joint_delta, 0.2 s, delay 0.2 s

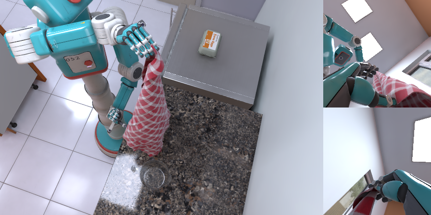R joints 138 -13 -89 71 15 -58 102, 321 208 1665, 86 49 -12, 10 8 99, 0, tips 9 39 79, 16 33 83, 3 28 82, -8 28 81, -18 30 72. L joints 15 11 -57 60 43 102 -76, 308 84 1219, 77 43 47, 28 45 -85, 55, tips 10 1 82, 14 -63 83, 2 -63 83, -8 -64 80, -18 -64 70. Torso joints 659. Camera 614 129 2122, -34 12 -93, 27 96 3

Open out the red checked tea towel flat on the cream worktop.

R499499500495499504499500t507527475i494477484m502489493r500500500l500501500 L500500500500500500500499t500500500i500500501m500500500r500500500
